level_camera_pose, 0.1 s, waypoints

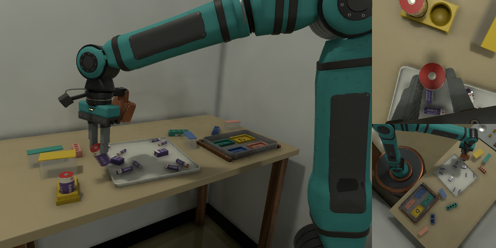R -224 265 610, -3 100 -6, -85 0 53, 33. Camera 367, 2 29 96, 100 -6 0
R444566403497600494415500553033

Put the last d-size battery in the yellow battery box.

R439566398488596476411500545022
